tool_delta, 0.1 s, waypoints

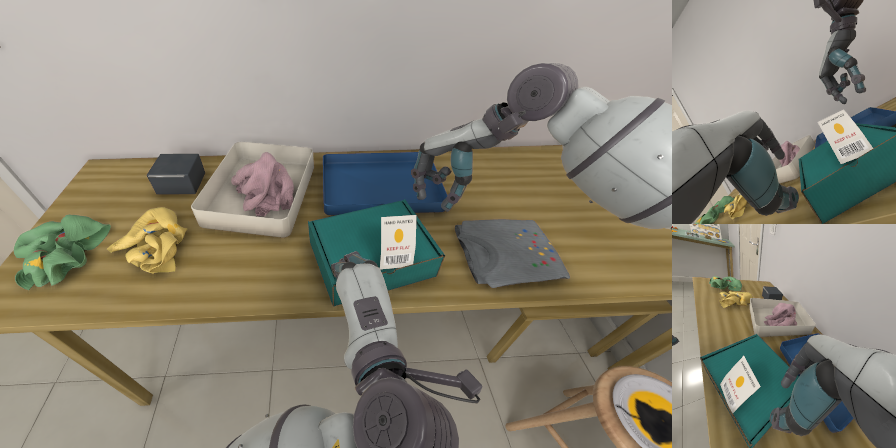R 201 436 507, -10 96 -25, -71 11 70, 23, tips 21 26 154, 23 84 155, 8 54 93. L 25 473 307, -18 76 62, 22 65 -73, 32, tips 21 -22 153, 21 -94 154, 9 -54 93. Base. Head -5 46. Camera 1436, 0 72 70, 100 0 0

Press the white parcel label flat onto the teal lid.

R511507502503505518497t500500499i500498500m500500500 L500500501500500500499t500500500i500500500m500500500 B500500500 E501500
